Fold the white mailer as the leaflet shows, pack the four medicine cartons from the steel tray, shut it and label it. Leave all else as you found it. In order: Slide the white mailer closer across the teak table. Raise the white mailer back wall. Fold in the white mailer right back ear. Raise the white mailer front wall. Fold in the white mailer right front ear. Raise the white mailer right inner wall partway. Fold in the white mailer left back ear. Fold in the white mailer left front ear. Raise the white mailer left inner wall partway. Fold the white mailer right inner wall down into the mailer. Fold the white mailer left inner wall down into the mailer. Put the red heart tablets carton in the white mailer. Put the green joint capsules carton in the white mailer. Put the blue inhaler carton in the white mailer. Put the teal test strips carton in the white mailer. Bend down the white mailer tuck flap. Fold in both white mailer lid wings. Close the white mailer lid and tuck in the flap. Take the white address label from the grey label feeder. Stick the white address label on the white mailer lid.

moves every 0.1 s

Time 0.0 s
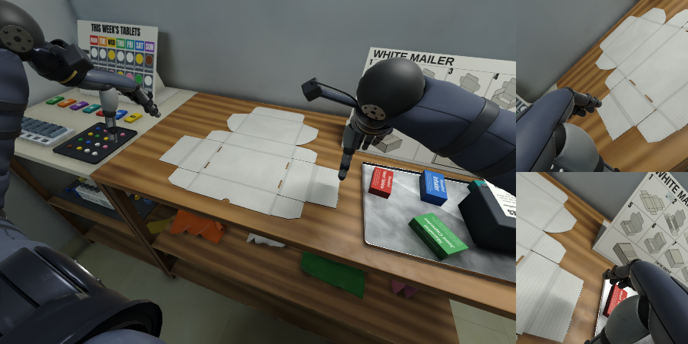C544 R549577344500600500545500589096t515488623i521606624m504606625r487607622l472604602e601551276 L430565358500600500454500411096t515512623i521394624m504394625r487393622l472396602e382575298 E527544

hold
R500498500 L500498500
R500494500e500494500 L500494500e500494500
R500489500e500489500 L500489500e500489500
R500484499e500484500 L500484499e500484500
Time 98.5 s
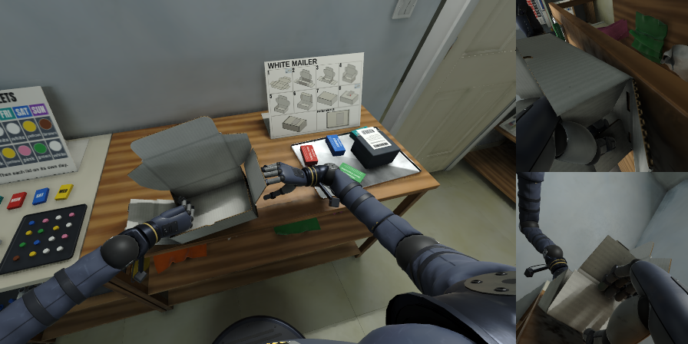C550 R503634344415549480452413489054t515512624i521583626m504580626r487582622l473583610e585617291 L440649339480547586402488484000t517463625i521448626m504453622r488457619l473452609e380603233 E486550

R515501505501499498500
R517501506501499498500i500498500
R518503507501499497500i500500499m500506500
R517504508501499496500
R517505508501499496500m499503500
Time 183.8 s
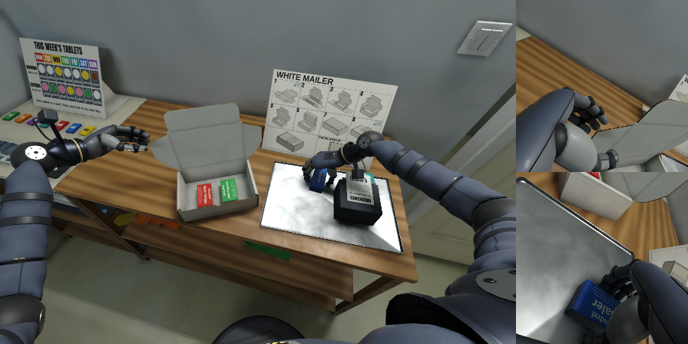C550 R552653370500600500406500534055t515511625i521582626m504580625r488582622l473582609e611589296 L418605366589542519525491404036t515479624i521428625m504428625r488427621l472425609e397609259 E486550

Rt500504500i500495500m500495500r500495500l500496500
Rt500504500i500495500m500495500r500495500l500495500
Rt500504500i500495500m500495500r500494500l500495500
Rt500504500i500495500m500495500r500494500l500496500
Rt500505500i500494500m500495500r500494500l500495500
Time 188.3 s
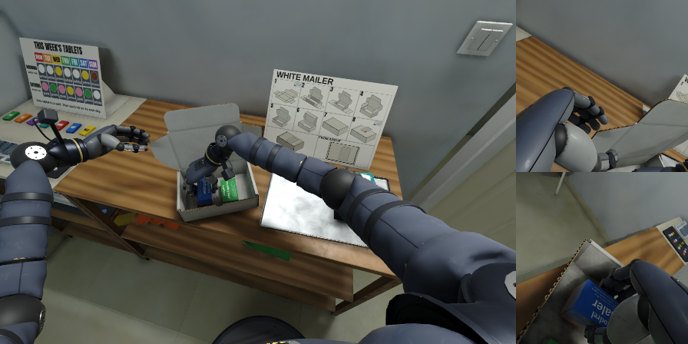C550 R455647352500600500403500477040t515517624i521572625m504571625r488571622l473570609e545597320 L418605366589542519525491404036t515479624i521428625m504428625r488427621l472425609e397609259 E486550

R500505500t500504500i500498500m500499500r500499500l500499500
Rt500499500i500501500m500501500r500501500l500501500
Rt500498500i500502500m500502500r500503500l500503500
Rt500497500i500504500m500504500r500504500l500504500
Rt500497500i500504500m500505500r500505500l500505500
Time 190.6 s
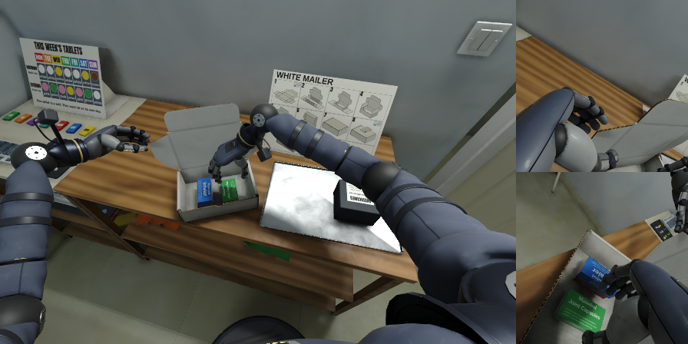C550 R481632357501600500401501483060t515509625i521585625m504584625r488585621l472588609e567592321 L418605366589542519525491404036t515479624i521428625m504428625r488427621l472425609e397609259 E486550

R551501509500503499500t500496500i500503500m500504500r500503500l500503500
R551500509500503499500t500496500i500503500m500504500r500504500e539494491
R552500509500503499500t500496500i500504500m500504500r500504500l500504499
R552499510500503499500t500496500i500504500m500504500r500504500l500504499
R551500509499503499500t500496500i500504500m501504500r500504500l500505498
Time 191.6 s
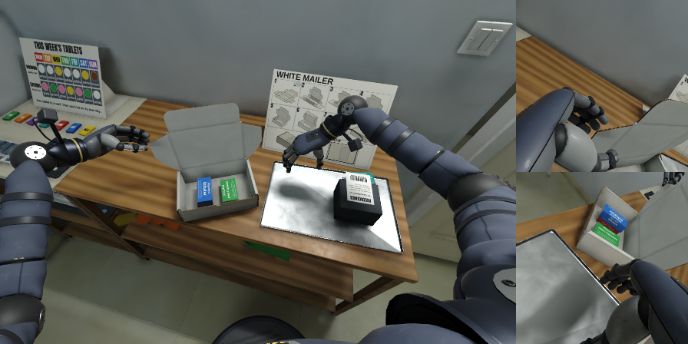C550 R538632367504600500400504495084t515497625i521597626m504596626r487597621l472598606e603586307 L418605366589542519525491404036t515479624i521428625m504428625r488427621l472425609e397609259 E486550

R552500509500503498500t500496500i500504500m500505500r500505500l500503498e519487489
R551500509500504499500r500503500e517487490
R551500510500504499500t501496500i500504500m500504500r500504500l500504498
R551500509500503499500
R549500508500503499500t500496499i500504499m500504500r500504500l499506497
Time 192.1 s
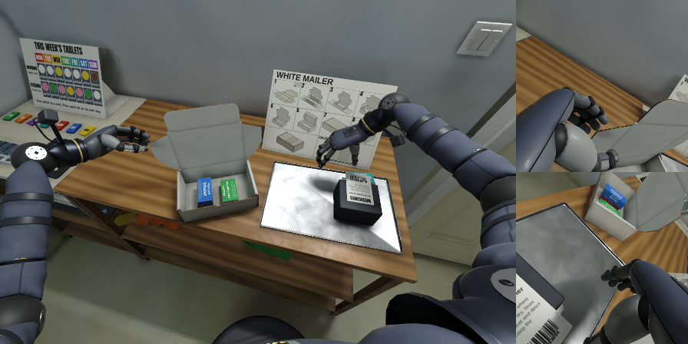C550 R567632372506600500400506501095t515492624i522603625m504602626r487603621l472601604e611580302 L418605366589542519525491404036t515479624i521428625m504428625r488427621l472425609e397609259 E486550

R547500509500503499500
R546502508500503499500t500496499i500503499m500504500r500504500l500502499
R543510508500502499500
R536518507500502499500
R520514504
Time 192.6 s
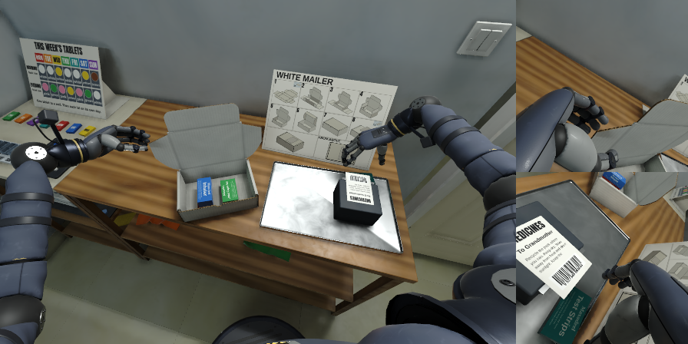C550 R589637377506600499400506506096t515487623i522606624m504606626r487607621l472604603e612579302 L418605366589542519525491404036t515479624i521428625m504428625r488427621l472425609e397609259 E486550

R507505501
hold
hold
hold
R499515495
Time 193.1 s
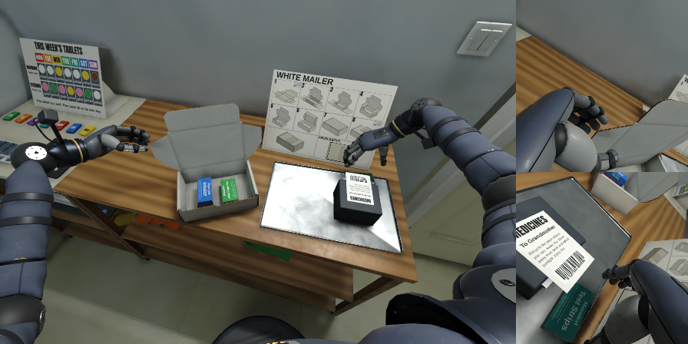C550 R590638377507600500400507506096t515487623i522606624m504606626r487607621l472604602e612580302 L418605366589542519525491404036t515479624i521428625m504428625r488427621l472425609e397609259 E486550

R498529491
R498530490
R499524492e501506495
R499518494e501503497
R500512496
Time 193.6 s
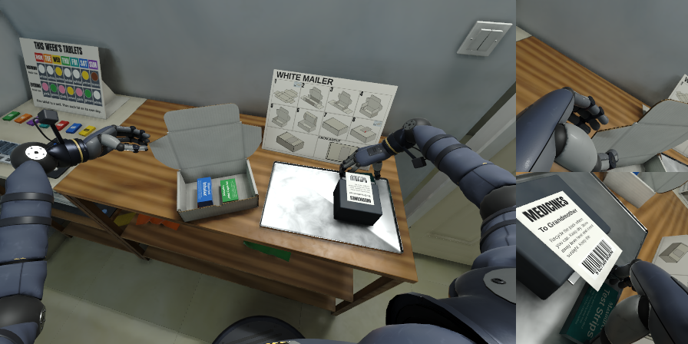C550 R589652372507600500400507506096t515487623i522606624m504606626r487607621l472604602e612584299 L418605366589542519525491404036t515479624i521428625m504428625r488427621l472425609e397609259 E486550

R500506498
hold
hold
Rt500506501i499496501m500496499r500495500l500497502
Ri499495501m500495499
Rt500507501i500495501r500495500l500497502
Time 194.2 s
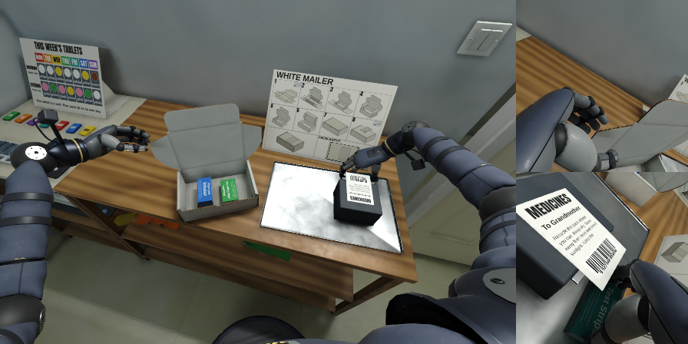C550 R589653372507600500400507506096t515491623i521602625m504603625r487603622l472602604e612584299 L418605366589542519525491404036t515479624i521428625m504428625r488427621l472425609e397609259 E486550

Rt500506501i500494500m500494500r500495500l500497502
Rt500504501i500495500m500494501r500495500l500496502
Rt500498501i500501500m500494501r500495500l500496502
Ri500499500m500499500r500493500l500496502
Rt500505502i500496501m500499500l500496502
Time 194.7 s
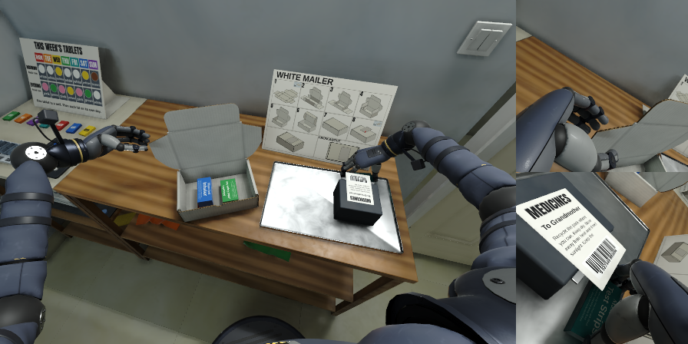C550 R589653372507600500400507506089t515493625i521598625m504597625r487594621l472596607e612584299 L418605366589542519525491404036t515479624i521428625m504428625r488427621l472425609e397609259 E486550

Rt500511502i500492501m500498500
Rt500515502i500492501m500496500
Rt500512502r500497500
R500499500i500491501m500495500l500499500
R500495500t500510501r501496500
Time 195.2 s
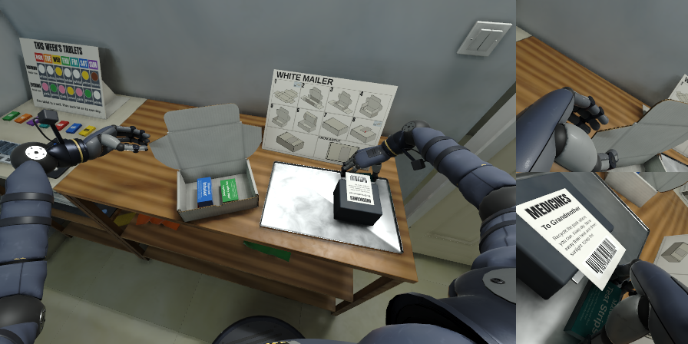C550 R589652372507600499400507506083t515498626i521595626m504596625r487591621l472592608e612584299 L418605366589542519525491404036t515479624i521428625m504428625r488427621l472425609e397609259 E486550

R500489500
R500482504
R501476509
R501467514
R499461514500501500500
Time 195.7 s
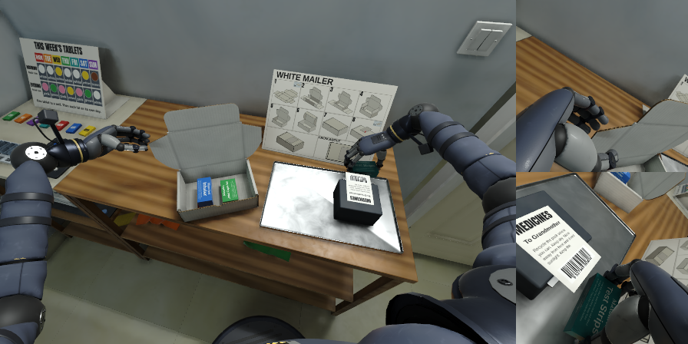C550 R589639376507600500400507506081t516498625i521595626m504595625r487590621l472592608e612580301 L418605366589542519525491404036t515479624i521428625m504428625r488427621l472425609e397609259 E486550

R490464499500504500500
R478471482500507499500
R467483478500509500500
R459493484500512501500e512493487
R454499491499514501500
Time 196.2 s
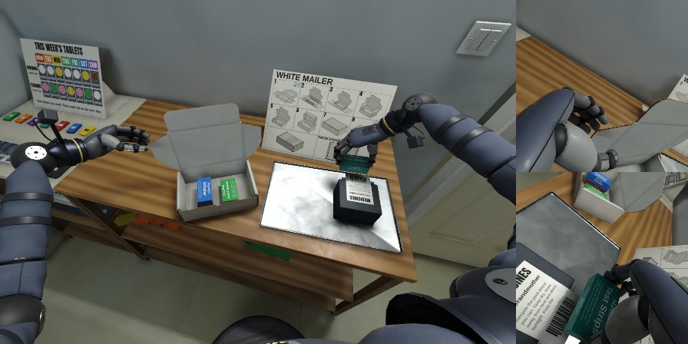C550 R573628370507600499403507523081t516498625i522595626m504595625r487590621l472592608e619575295 L418605366589542519525491404036t515479624i521428625m504428625r488427621l472425609e397609260 E486550

R452501494499515500500
R449501494500516500500
R448500494500517501500
R448499494500517501500
R448499495500517500500
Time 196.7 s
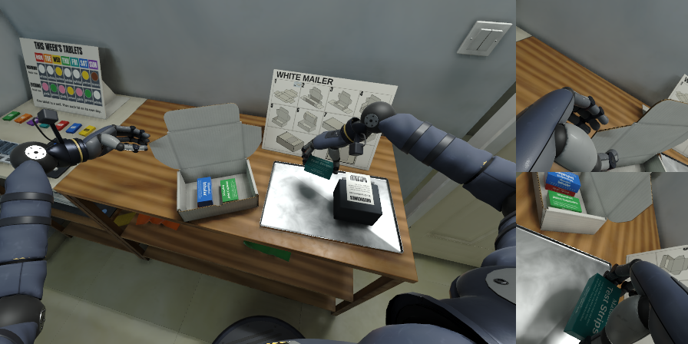C550 R545629366506600496415508551081t516498625i522595626m504595625r487590621l472592608e616578297 L418605366589542519525491404036t515479624i521428625m504428625r488427621l472425609e397609259 E486550

R447499496501518500500
R447500496500518501500
R448500495500517501500
R449499495500516500500
R448500495500517500500
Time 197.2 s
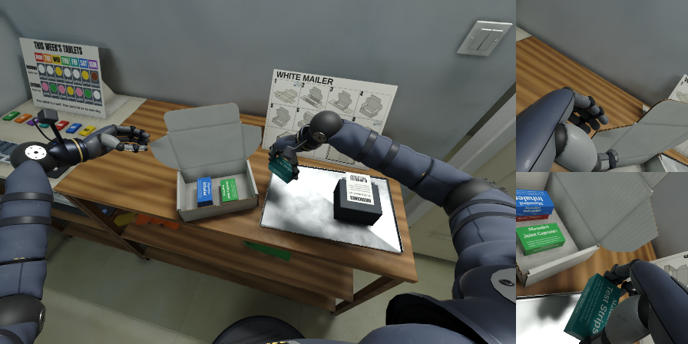C550 R516628363505600494436508576081t516498625i522595626m504595625r487590621l472592608e601588307 L418605366589542519525491404036t515479624i521428625m504428625r488427621l472425609e397609259 E486550

R448500494500517500500
R448500494500517500500e454514519
R448499494501517500500i498492500r500500501
R449499494501516500500
R451501494500515500500
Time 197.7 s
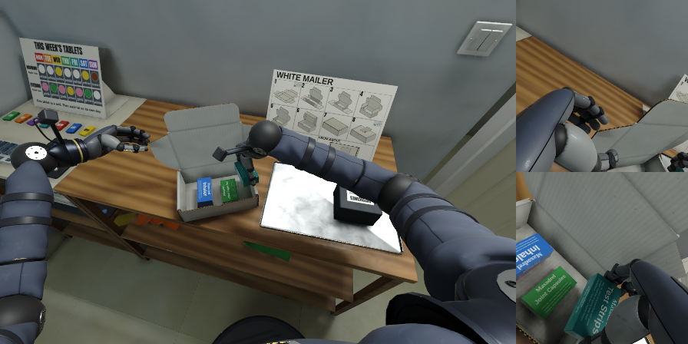C550 R491629360503600493460507591081t516498625i521594625m504595625r487590622l472592608e575597317 L418605366589542519525491404036t515479624i521428625m504428625r488427621l472425609e397609259 E486550

R455508495500514500500
R461515495500513500500
R477511497500508500500
R493504499
R501500500
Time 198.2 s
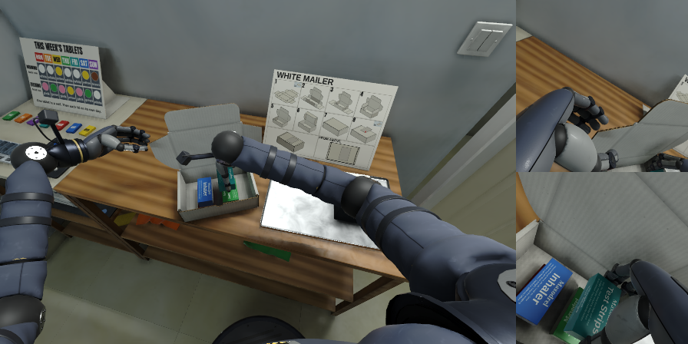C550 R474633359502600493477508597081t516498625i520594625m504595625r487590622l472592608e556600317 L418605366589542519525491404036t515479624i521428625m504428625r488427621l472425609e397609259 E486550

hold
hold
hold
R500513500
R501526500
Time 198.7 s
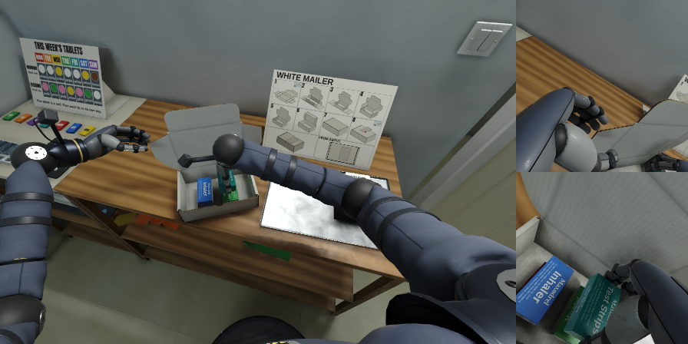C550 R475637359502600492477508597081t516498625i520594625m504595625r487590622l472592608e556601317 L418605366589542519525491404036t515479624i521428625m504428625r488427621l472425609e397609259 E486550

R501526500e503507495
R500519500501500500500e502504497
R500514500
R500510500t500507501i500494501m500497500l501499501
R501505500t500502500i500498500m500499500l500500501
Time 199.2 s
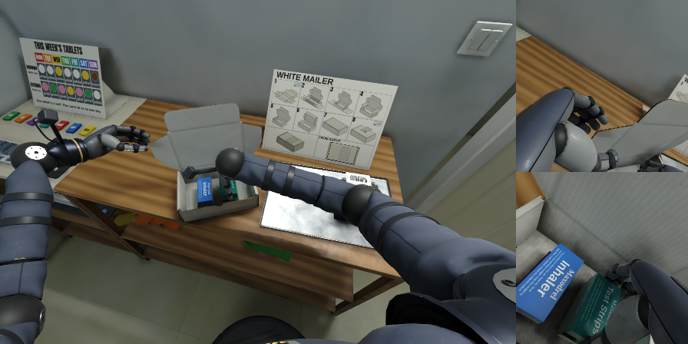C550 R475646359502600493477507597081t516498625i521595625m504595625r487590622l472592608e557604315 L418605366589542519525491404036t515479624i521428625m504428625r488427621l472425609e397609259 E486550

Rt500499500i500501500m500501500r500501500l500501500
Rt500498500i500502500m500502500r500503500l500502499
Rt500497500i500503500m500504500r500504500l500504498
R500500500t500497500i500503500m500504500r500504500l500505498
Rr500503500
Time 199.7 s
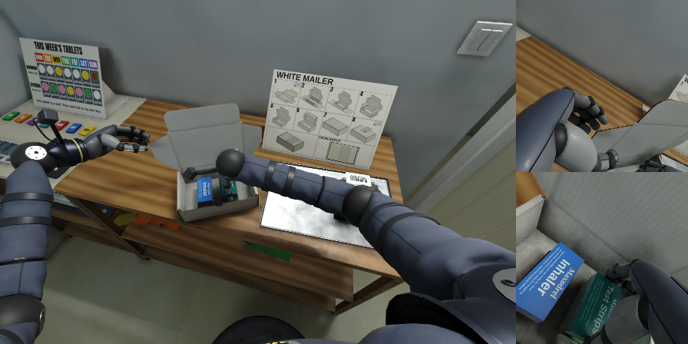C550 R475646359502600493477507597091t515493625i521599625m504600625r487594622l473594607e557604314 L418605366589542519525491404036t515479624i521428625m504428625r488427621l472425609e397609259 E486550

hold
hold
Ri500502500m500502500r500507500l500504498
Rl500506497
Rt500499500i500502500r501506499l500505498
Rl500502499
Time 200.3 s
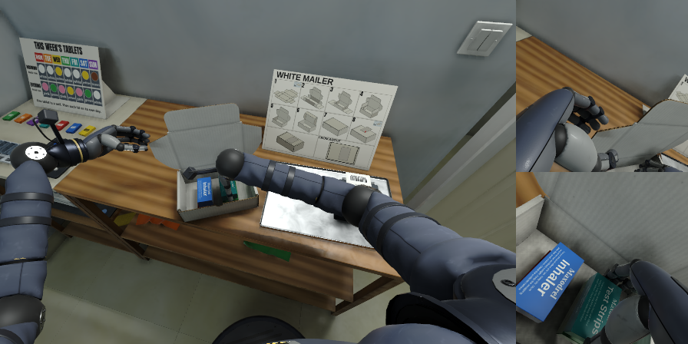C550 R475646359502600493477507597094t515493625i521602625m504602625r487602622l472602604e557604314 L418605366589542519525491404036t515479624i521428625m504428625r488427621l472425609e397609259 E486550

R500498500t500499500
R500488500 L501500501
R500476500t500504500i500495500m500496500r500496500l500498501 L503500502
R499467499502500500500t500503501i500497501m500499500r500495500l500496502 L504501503
R497462497504500501500t500508502i500496501m500498500r500494500l500495503 L505501504
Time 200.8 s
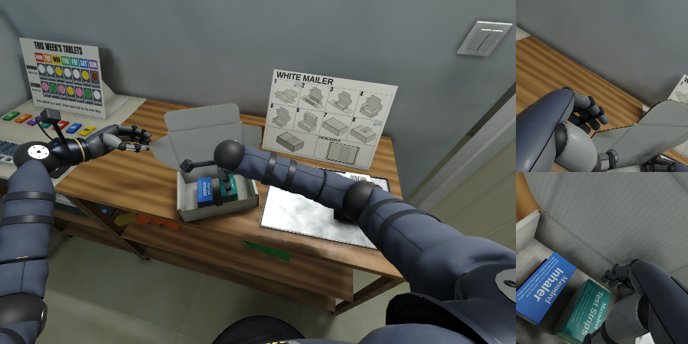C550 R474637359501600495477506597090t515494625i521598625m504600625r488599622l472600604e557602316 L419605367589542519525491404036t515479624i521428625m504428625r488427621l472425609e397609260 E486550

R494455496507500502500t500505500i500494500m500494500r500494500e496486510 L505501504
R492449495509500502500t499507499i500490500m500488500r500492500l500492503e493483512 L506501504501501500500
R490447494510500502500t499505498i500491499m500488500r500488500l500489503e489483512 L506502504
R487448494510500502500t500507499i500490500m500488500r500489500l500493502e485482511 L506502504
R482451496509500502500t500508500i500497500m500495500r500495500l500497500e479480511 L506502504
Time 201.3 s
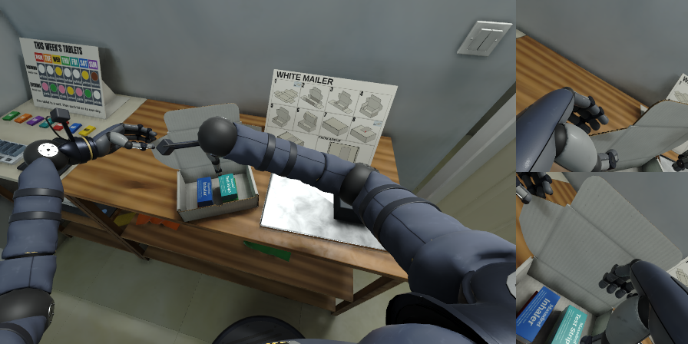C550 R469609356497599511477488597067t515504624i521587626m504587625r488585622l473585610e552593322 L422606370589542518524492403036t515479624i521428625m504428625r488427621l472425609e399609262 E486550

R478453499509500502500t500505500i500498500l499502499 L506502504500501500500
R472457503509500502500i500499500m500499500 L506502504
R467460508508500502500t500506500i500495500m500498500l499504498 L505501504
R465466513507500501500t500499500i500499500m500501500 L505501504501500500500
R465473519506500501500t500499500i500501500m500501500 L504501504
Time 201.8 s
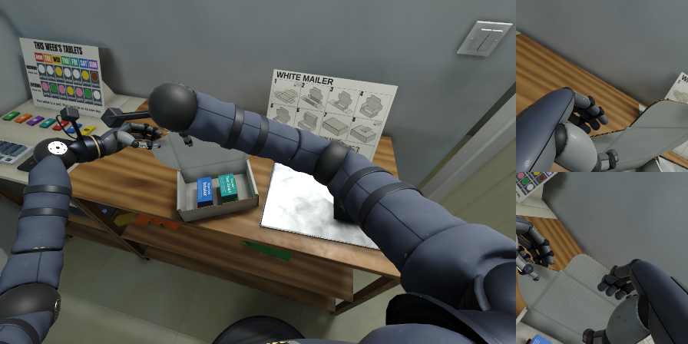C550 R453586360494596527478473594055t515512625i521582626m504583625r488585622l473583611e535581326 L425607372589542518523492403036t515479624i521428625m504428625r488427621l472425609e401609264 E486550

R470487529504500501500 L504501503
R478500534e485486500
R489504524 L502500501
hold
hold
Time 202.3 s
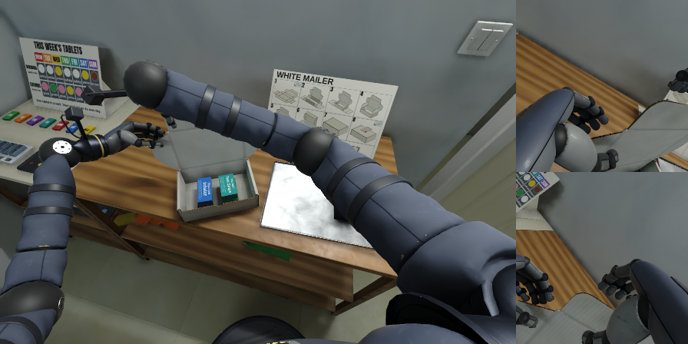C550 R443584372494595530478470593059t515510624i521584626m504584625r488585622l473583611e527574326 L426607373589542518523492403036t515479624i521428625m504428625r488427621l472425609e402609265 E486550

hold
R500501500
hold
R500506501 L506502501t500498500i500501500r500503500l500503500
R500515501 L516504504500501500500t501489498i500505499m500503499
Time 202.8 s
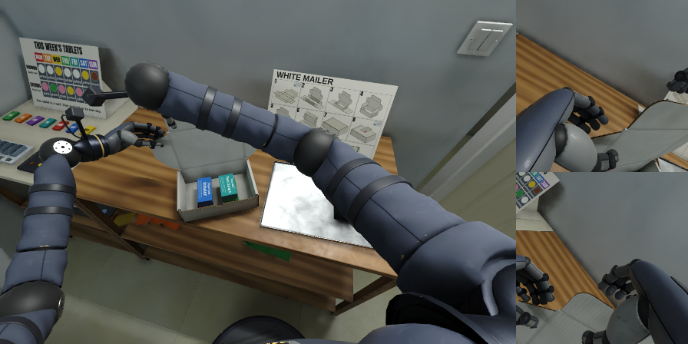C550 R443585372493595530478469593059t515510624i521584626m504584625r488585622l473583611e528575326 L427607373589542518523492403036t515479624i521428625m504428625r488428621l472426609e402609265 E486550

R500521501 L524506506499501500500t500498500i500501500m500501500
R500522502 L525507507t501489498i500506499m500504499
R500517502 L519505505t499503501i500500501m500501501
R500508501l499504498 Lt500495499i500503500m500501500
Rl499504498 L501500500t499506502i500498501
